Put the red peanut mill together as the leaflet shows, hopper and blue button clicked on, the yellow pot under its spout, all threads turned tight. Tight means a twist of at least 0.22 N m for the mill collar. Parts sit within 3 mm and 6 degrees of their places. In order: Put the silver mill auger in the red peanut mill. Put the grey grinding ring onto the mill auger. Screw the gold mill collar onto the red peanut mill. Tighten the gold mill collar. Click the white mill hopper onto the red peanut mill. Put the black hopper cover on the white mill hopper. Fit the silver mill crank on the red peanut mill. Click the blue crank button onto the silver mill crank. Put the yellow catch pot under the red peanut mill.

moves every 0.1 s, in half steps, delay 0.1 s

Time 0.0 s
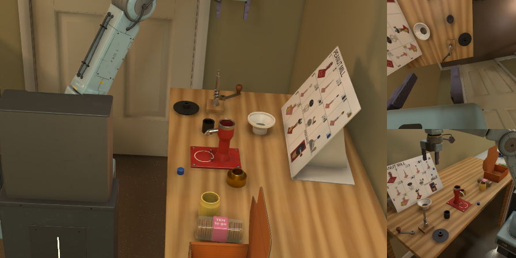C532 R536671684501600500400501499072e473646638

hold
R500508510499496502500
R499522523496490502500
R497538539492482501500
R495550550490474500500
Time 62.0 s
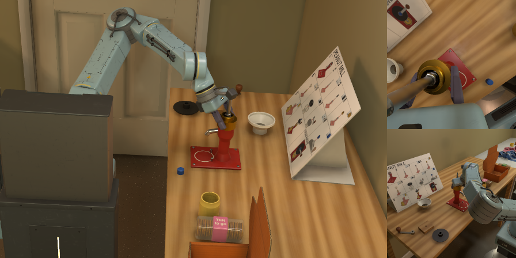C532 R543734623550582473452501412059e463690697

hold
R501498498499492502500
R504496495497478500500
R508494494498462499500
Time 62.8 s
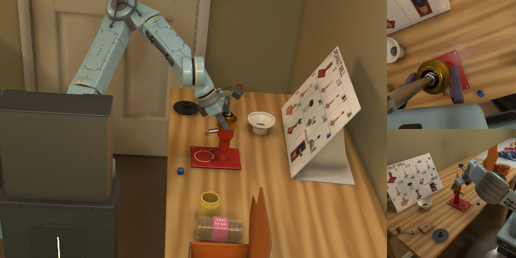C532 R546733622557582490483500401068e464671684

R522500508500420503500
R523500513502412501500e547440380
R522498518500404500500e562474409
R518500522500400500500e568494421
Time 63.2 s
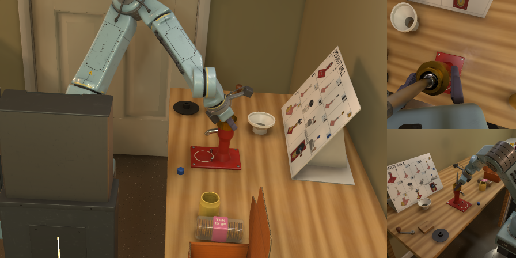C532 R551733624550582528549500413068e472654659

R512504526502398501500e566500420
R508502528500394503500e564506423
R503502531500392503500e562514437
R496502530500390503500e558520452
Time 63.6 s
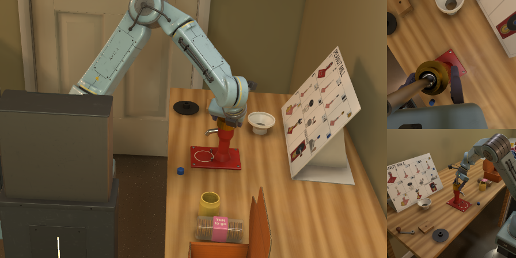C532 R554733629517582555596499472068e486653642

R491502529502392501500e551524464
R486502527502392501500e542524475
R478502523502390501500e533524486
R475500518500392500500
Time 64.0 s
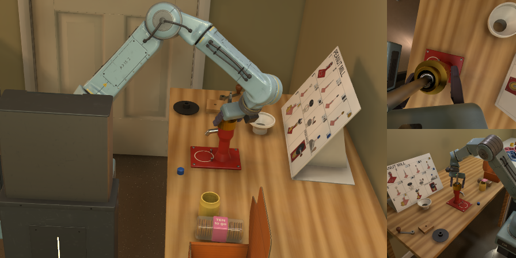C532 R553733635476582552591500542068e497658633

R470502514500392500500
R468502507500390500500
R467500499499390502500
R469500493499390502500
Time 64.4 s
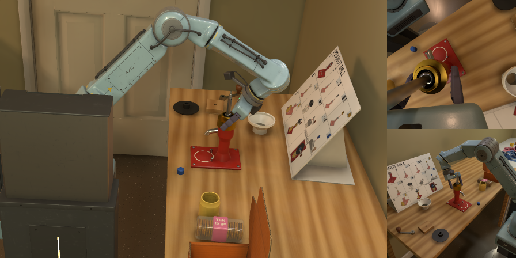C532 R546733639444582512521500598068e499661634

R471500489500392500500
R474500481500392500500
R478498477500392500500
R483500473499392502500
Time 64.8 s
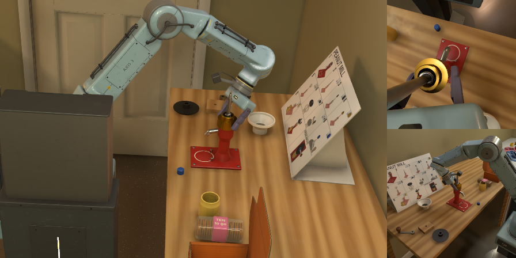C532 R540733636454582467442500582068e492656637

R487500471500392500500
R496500468500392500500
R501498467500392500500
R507500469502392501500
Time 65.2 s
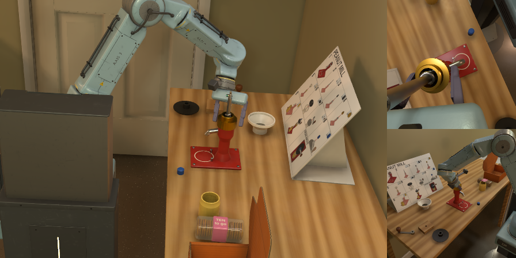C532 R538733630493582443401500513068e478647635

R513500472502394501500
R519500477501396498500
R521500481503400500500
R523500485503404500500
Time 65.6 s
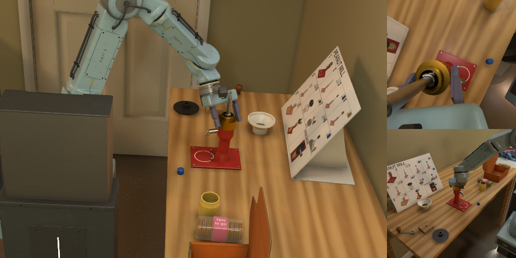C532 R540733624536582455422499437068e464639625

R526500490503412500500
R521500497501428498500
R516498500501450498500
R510498503500472500493
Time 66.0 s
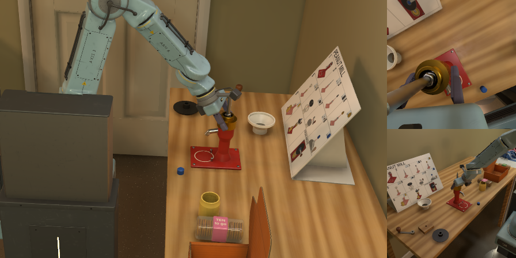C532 R545733622555582483471500404068e458637617

R507500504500490500500
R503502505502498501460
R500500503502500501460
R500500503500500500490
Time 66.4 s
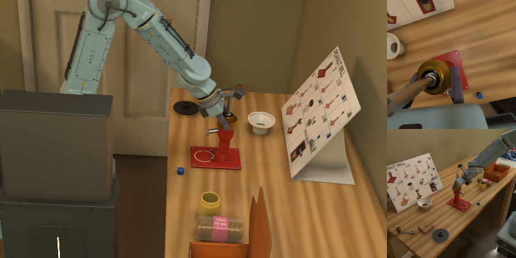C532 R546733623557582494489500401058e458637615

R502500501500500500490
R502500501500500500490
hold
R499500502500508500500
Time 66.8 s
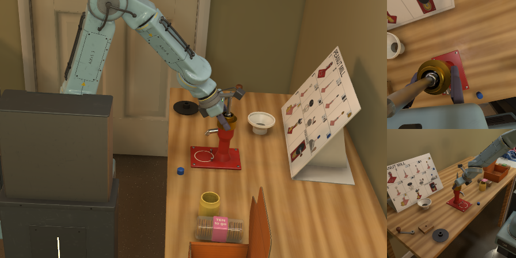C532 R546733623557582494490500401057e458637615

R494500501500522500500
R490500502500540500500
R486500504500562500500
R482500506498576499500
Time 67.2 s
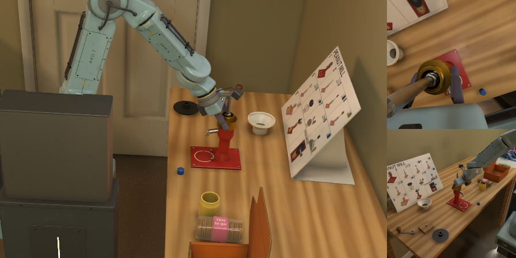C532 R546733623556582488479500402057e458637618

R483500512498586499500
R482500516498596499500
R483500520498604499500e560526547
R487500525497608500500
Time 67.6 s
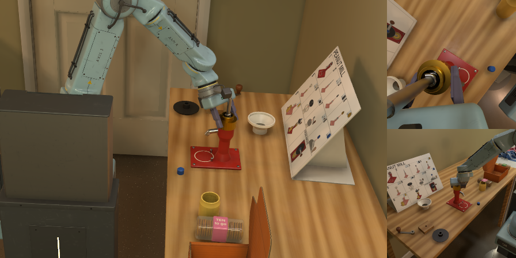C532 R541733624540582459428500431057e464639626

R493500528497612500500
R497500532497614500500
R504500529497612500500
R510500532497612500500
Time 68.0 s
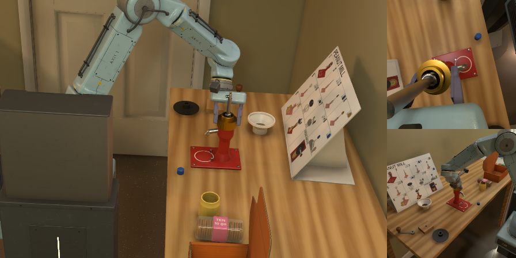C532 R538733630491582444401500516057e479647636

R515500528498612499500
R521500525498612499500
R526500522498612499500e557536482
R530500517498612499500
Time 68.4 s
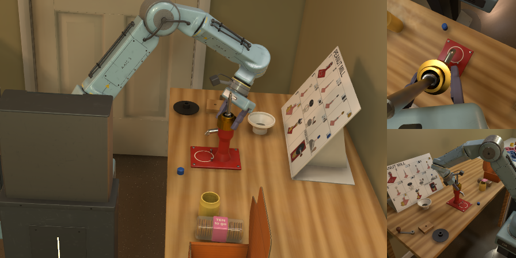C532 R540733635452582470446500584057e493657639

R531500510498612499500
R533500504497614500500
R533500498499612502500
R530500491500612500500
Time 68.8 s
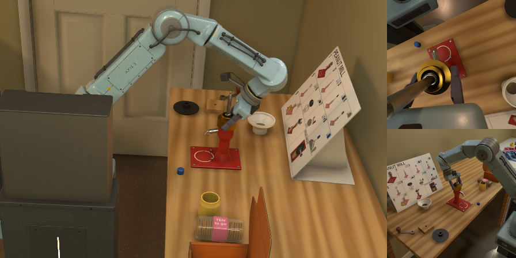C532 R546733637446582516528500596057e499660634

R527500486500612500500
R525498482500614500500
R519498477500612500500e460478529
R513498475501612498500
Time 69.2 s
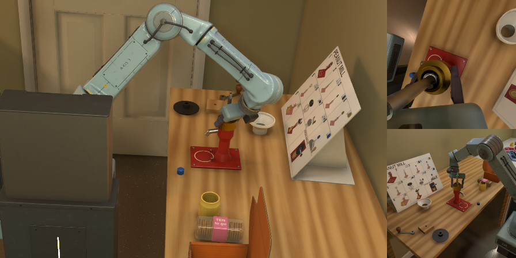C532 R551733634476582551590500543057e495657634

R507498472500614497500
R502498473498612499500
R496496476498606499500e438496578
R492496478497596497500e441512594
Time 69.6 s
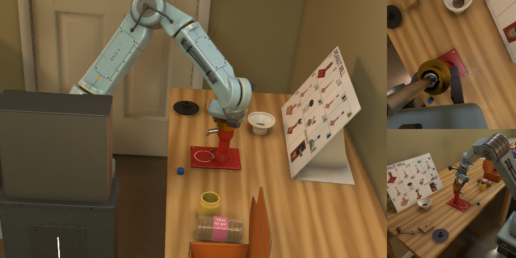C532 R553734629522582553592501460057e484653644

R491494485498574496500
R494494492498548496500
R498494496497526497500
hold
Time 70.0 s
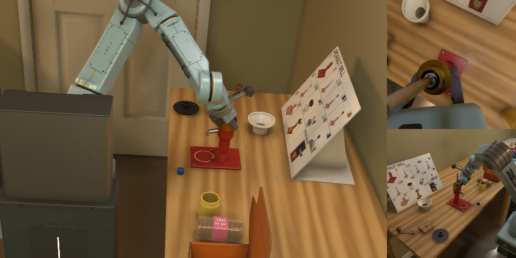C532 R551734625547582533557501418057e475656660

hold
R500494500497506497500
R498494499497512497500
R498494499497512497500
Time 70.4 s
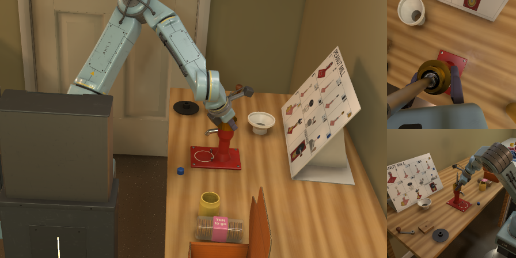C532 R551734625549582530552501414057e474657662

R498494499497512497500
R498494499497514497500
R498494499497514497500
R498494499497514497500
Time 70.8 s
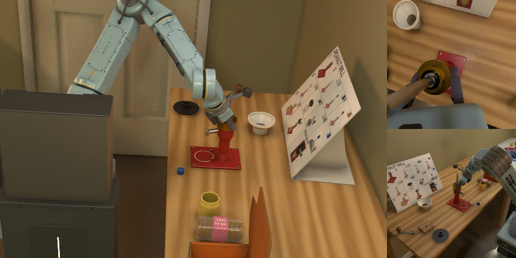C532 R550734624551582525543501410057e473659666

R498494499497514497500
R498494499497512497500
R497494500497512497500
R497494500497514497500
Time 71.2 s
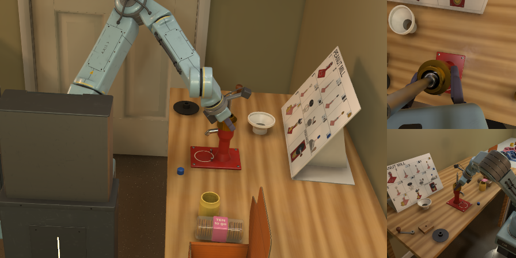C532 R549734624554582520534501406057e471662670

R500500500500498500500
hold
hold
hold
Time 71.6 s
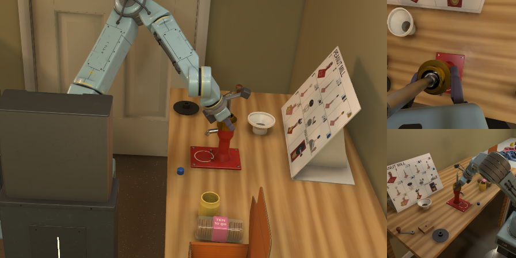C532 R549734624554582518531501405057e471663671

hold
R499500502500500500500
R497500500500504500500
R497500500500506500500
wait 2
R498500499500504500513
